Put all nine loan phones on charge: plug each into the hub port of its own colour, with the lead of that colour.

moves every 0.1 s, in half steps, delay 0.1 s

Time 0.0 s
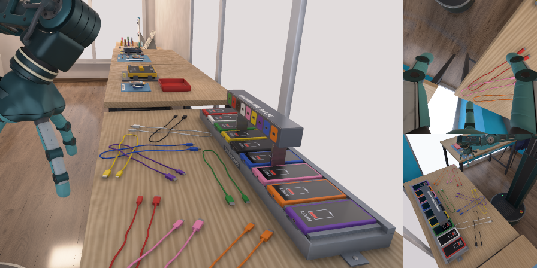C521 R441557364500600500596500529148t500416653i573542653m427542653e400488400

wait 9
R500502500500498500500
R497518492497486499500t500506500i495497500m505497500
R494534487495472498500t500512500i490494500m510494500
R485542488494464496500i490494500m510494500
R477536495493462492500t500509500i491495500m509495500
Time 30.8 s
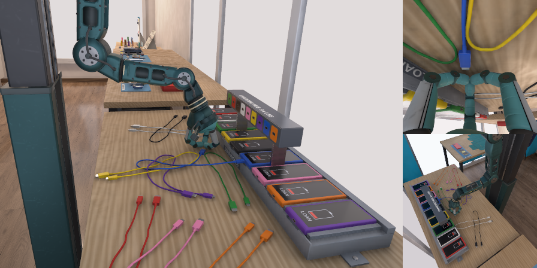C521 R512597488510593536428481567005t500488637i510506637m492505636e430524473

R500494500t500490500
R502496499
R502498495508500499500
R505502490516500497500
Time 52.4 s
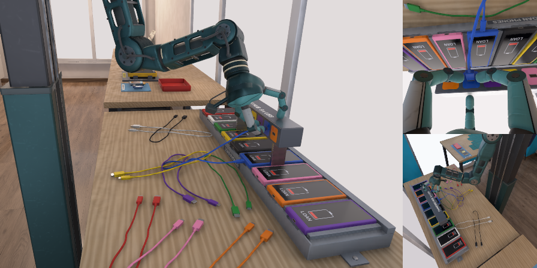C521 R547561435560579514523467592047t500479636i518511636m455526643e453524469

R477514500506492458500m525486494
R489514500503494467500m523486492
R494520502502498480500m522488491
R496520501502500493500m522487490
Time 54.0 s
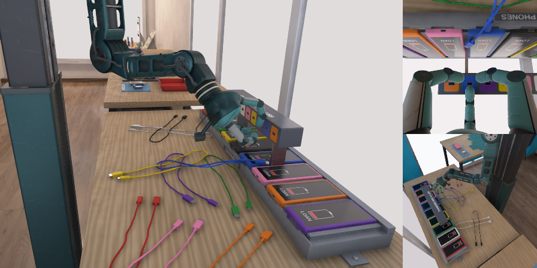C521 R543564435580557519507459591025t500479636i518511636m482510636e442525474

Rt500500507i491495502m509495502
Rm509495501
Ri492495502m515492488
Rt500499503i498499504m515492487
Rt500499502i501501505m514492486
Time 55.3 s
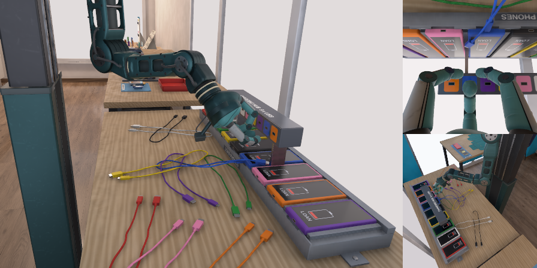C521 R543564435580557519507459591028t500477647i520511652m518490600e442525474

R498506501501504504500
R494514502503510509500
R493522505503518516500
R491530505505522520500
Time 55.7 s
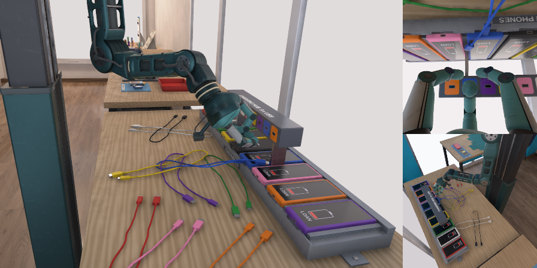C521 R542567435577562515516458589028t500478645i520511652m519489599e442525473

R496532506507524521500
R502534506509524520500
R509532507507524521500
R513530508507522519500
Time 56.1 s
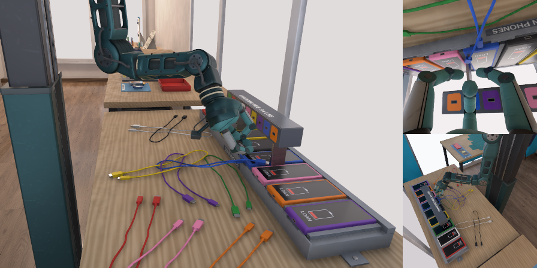C521 R542574436569572506538457582028t500478645i520511652m519489599e447524472

R513522506507516514500
R508516506506510511500
R503508503504506505500
R501502502
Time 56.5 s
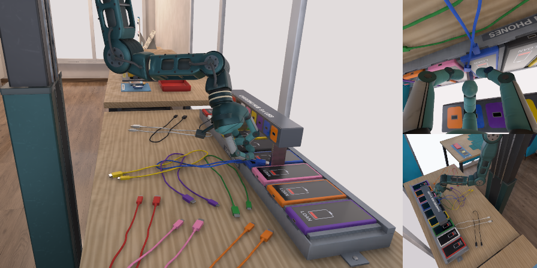C521 R544578437564577503548458577028t500478645i520511652m519489599e453524470

hold
hold
R514508497
R528518495500502500500
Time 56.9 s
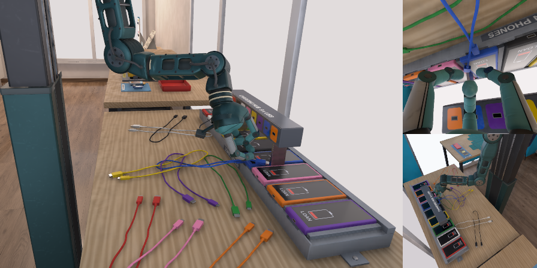C521 R544578437564577503548457577028t500478645i520511652m519489599e454524470

R526522495
R516520497
R506512498
hold
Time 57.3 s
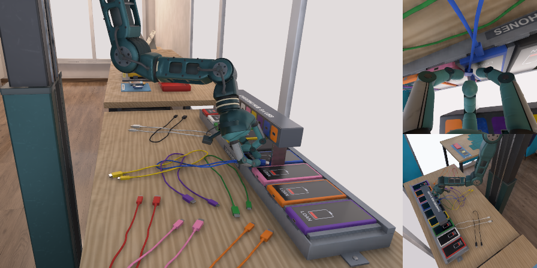C521 R549582436564577502549457576028t500478645i520511652m519489599e458523469

Ri501501500
Ri502501501
Rt500508501i495497501
Rt500504504i495497501
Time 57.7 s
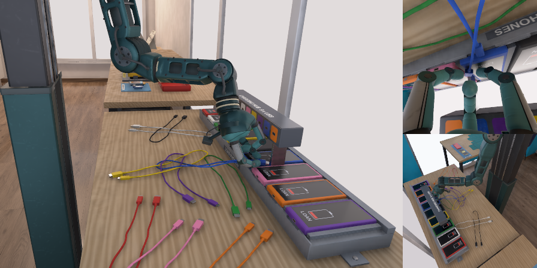C521 R548582436564577502549457576027t500479645i520511653m519489599e458523469

Rt500505503
Rt500507501
Rt500509499i498499500
Rt500511498
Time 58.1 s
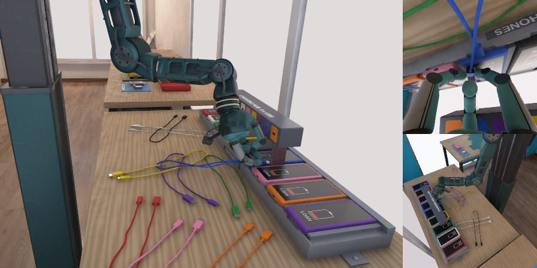C521 R548582436564577502549457576020t500486649i516509654m519489599e458523469

Rt500513495
Rt500514493
Rt500514493
Rt500514493
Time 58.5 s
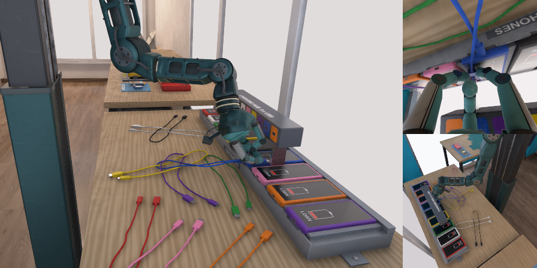C521 R548582436564577502549457576018t500492648i519511655m519489599e458523469

Rt500514492
Rt500514492
hold
hold
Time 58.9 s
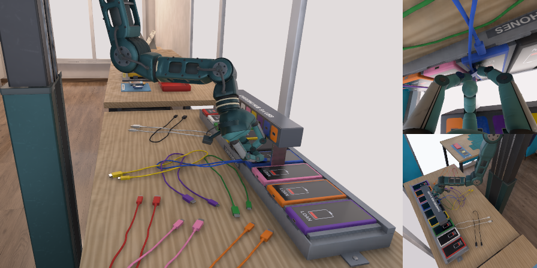C521 R548581436564577502549457576015t500503643i519511655m519489599e458523469

Rt500493503
R502502499t500492503
Rt500493502
Rt500493502
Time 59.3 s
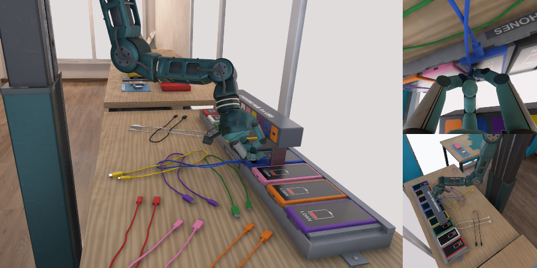C521 R548582436564577502549457576011t500502641i515509654m519489599e458523469

R494498500t500493501i498499499
R484490503501498502500t500492503i497498499
R471484508500494500500t500492504i496498499
R460484512500488500500t500497504i497498499
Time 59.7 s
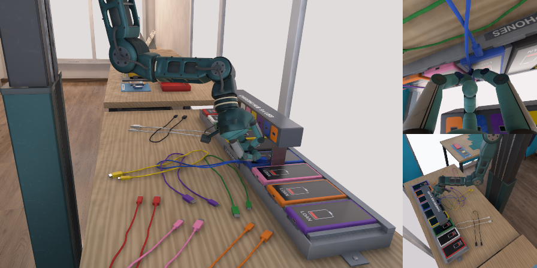C521 R545580437563577503548458577012t500494643i513507653m519489599e455524470

R451486517500482500500t500502502
R459490516500484500500t500504501
R480496509
R497498503t500502500
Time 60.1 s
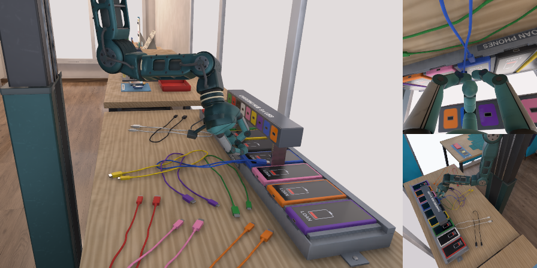C521 R537578440563577509540458581010t500496646i511507652m519489599e447525472

hold
hold
hold
R496504499495502504500t500498491i493496484m479512535
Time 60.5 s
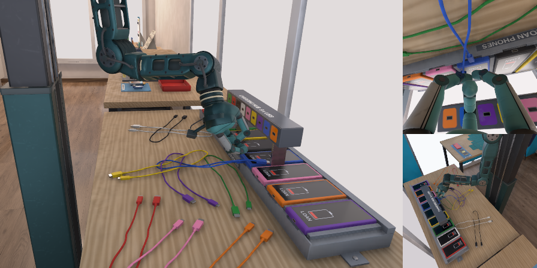C521 R538578440563577509540458581009t500497646i511507652m519489599e447525472

R495510498490504508500t500492491i498499484m477513533
R495514498488504513500t500487493i505503487m469518530
R495516498486506513500t500486498i508505493m475514513
R495514498488506513500
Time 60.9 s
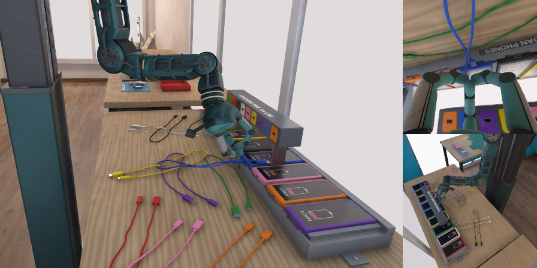C521 R536581439557582501546468583009t500485637i513507637m493504632e448524472

R495510498491504510500m490506505
R497504499i502501500
hold
hold
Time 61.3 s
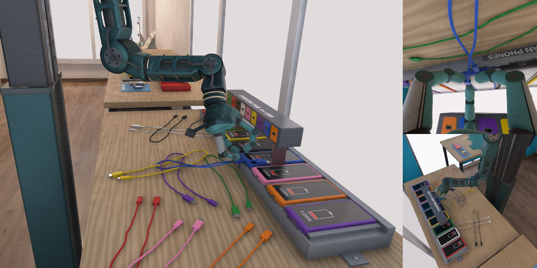C521 R535582439553585496548473583023t500480637i517510636m483510637e450524472

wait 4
R509508497499504496500
R519516493499506492500
R519518493499506492500
R513518495
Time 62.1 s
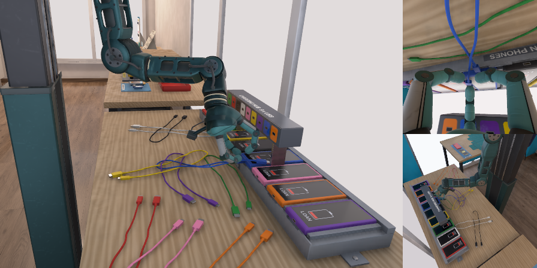C521 R538584438556583495550472582023t500480637i517510636m483510637e451524472

hold
R503504501
hold
hold
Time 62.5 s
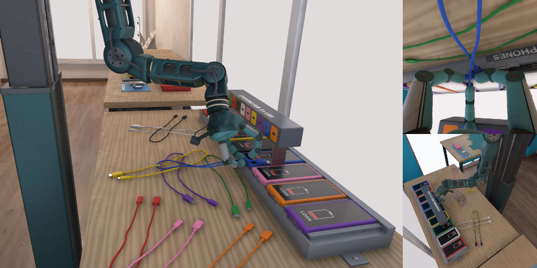C521 R539586438557582494550471582023t500480637i517510636m483510637e452524471

R500500500t500504500i498499501m503499500
R500498500t500506500i496498501m504497500
hold
R500502500t500505500i495497500m505497500
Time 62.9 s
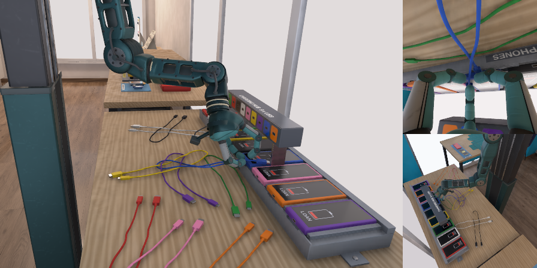C521 R539586438557582494550472582015t500485637i514508637m486508637e452524471

Rt500504500i495497500m505497500
Rt500505500i495497500
Rt500505500i495497500m505497500
Rt500505499i495497499m505497499
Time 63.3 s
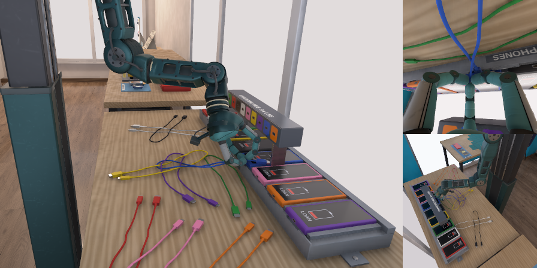C521 R539586438557582494550472582005t500490637i509505638m490506637e452524471

Rt500506499i494497499m505497499
Rt500501499i494496499m506496499
Rt500503497i495497496m505497496
R502500499t500508494i490494491m510494491
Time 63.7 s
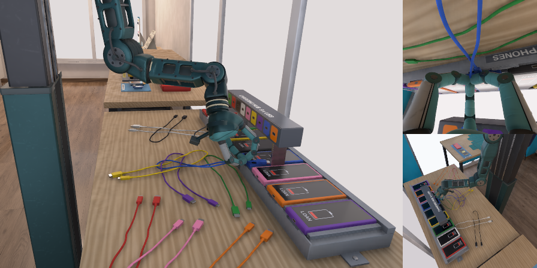C521 R539586438557582494550472582001t500491638i507504639m492504639e452524471

Rt500512491i486492487m514492487
Rt500513492i485491487m515491486
Rt500512492
hold
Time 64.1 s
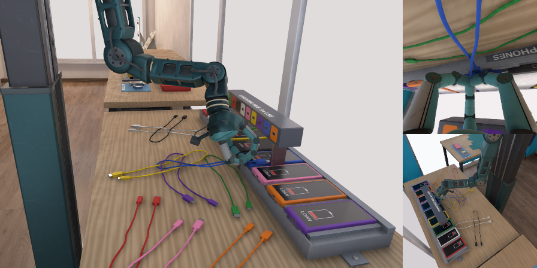C521 R539586438557582494550471582000t500493636i506504637m494503638e452524471

hold
hold
R496492501
R492484501
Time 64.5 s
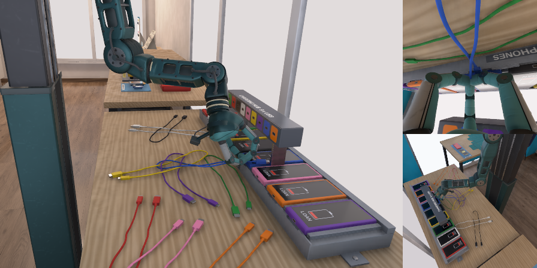C521 R539585438557582494550472582000t500493636i506504637m494503638e452524471

R484482503499498498500
R477486506500494500500
R475488507500492500500
R479490505500494500500
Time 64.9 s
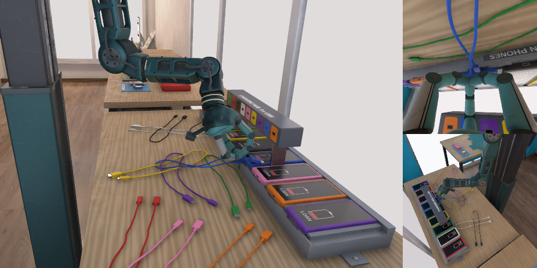C521 R535582439557582496547472583000t500493636i506504637m494503637e447525473

R486494503500496500500
hold
R500500500
hold
hold
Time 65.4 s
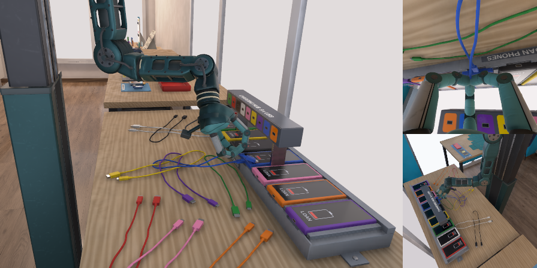C521 R533581439557582497546472584000t500493636i506504637m494503637e445525473

hold
hold
hold
hold
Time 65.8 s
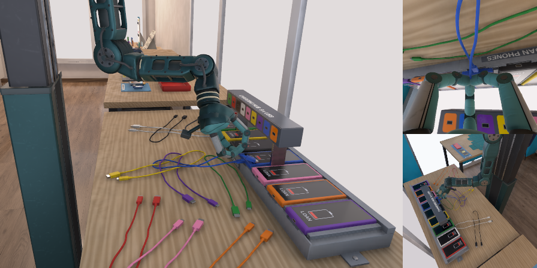C521 R533581439557582497546472584000t500493636i506504637m494503637e445525473

R490498508501492502500
R480496515499484504500
R468492524500476506500
R464490531500468506500
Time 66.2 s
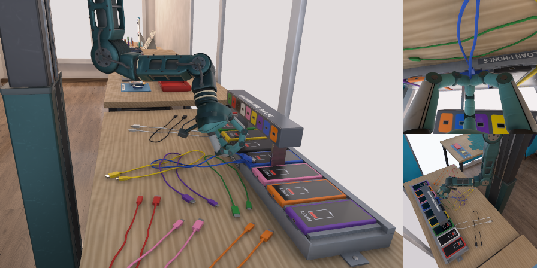C521 R529581442555584502538473588000t500493636i506504637m494503637e441525474

R467494539500464506500
R475496543498462507500
R480498545498462505500
R481498549499462504500
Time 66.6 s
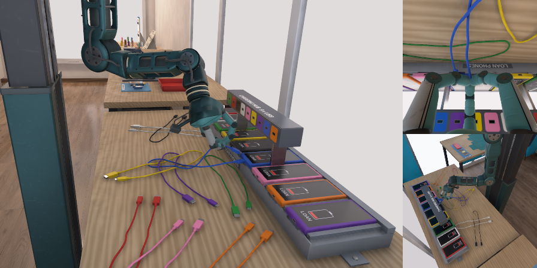C521 R523580451548586515514475596000t500493636i506504637m494503637e434524476

R481500549499464504500
R480498547499462503500m513493488
R479500548499462503500
R480500547499462503500
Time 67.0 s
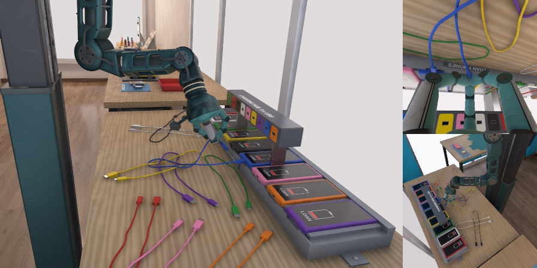C521 R519579462540588526489476596000t500493636i506504637m495503637e429524477

R480506545499462503500
R477510542499462503500
R471514540499462503500
R469518538499464503500
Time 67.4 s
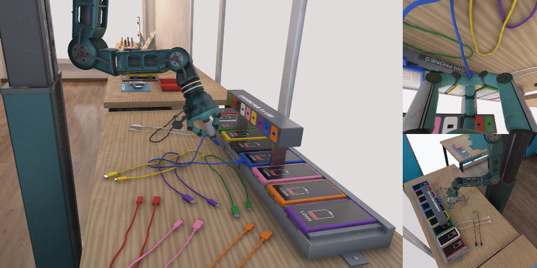C521 R514581471530589535463477590000t500493636i506504637m495503637e425523477

R469522538498464501500
R468524536498462501500
R468524535498462501500
R468526536496462501500
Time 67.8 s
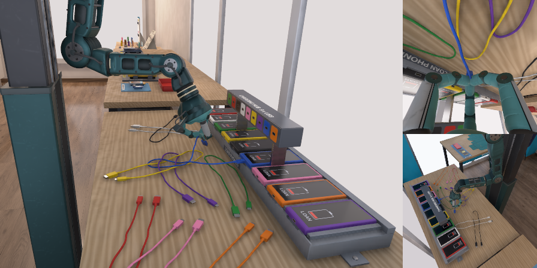C521 R507586479519590540440478577000t500493636i506504637m495503637e420522476

R469526534496464501500
R473526531496468501500
R481530517496480501500
R489536506494490502500
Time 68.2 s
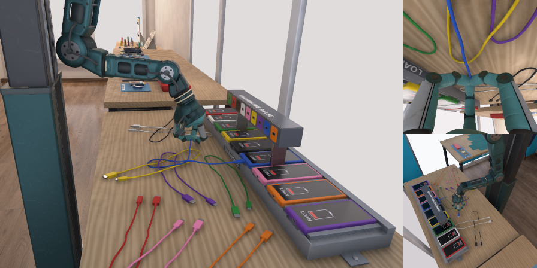C521 R501592485509591540425480563000t500493636i506504637m495503637e418522475

R495534498494496502500
R499526496494498502500
R501516496
hold
